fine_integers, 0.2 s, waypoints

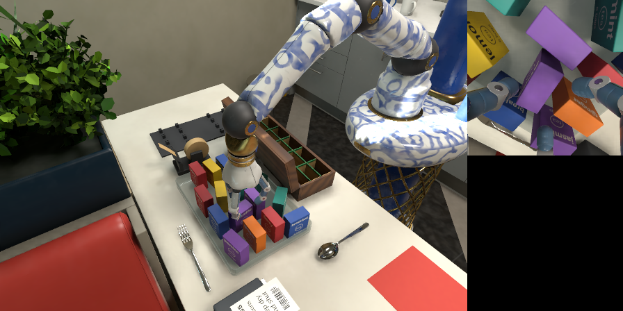R 642 21 104, 0 0 -100, -16 99 -1, 59, tips 0 -37 147, 33 19 146, -32 19 146. Base. Camera 884 426 674, -36 -66 -66, -86 51 -4
64250,2115,10417,-2586,31280,-77,5904,0,-3733,14686,3280,1875,14645,-3243,1873,14643,0,0,0

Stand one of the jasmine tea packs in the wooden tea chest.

64262,2132,9189,-2458,31285,60,4322,0,-2833,14486,2280,1275,14445,-2243,1273,14443,0,8,0
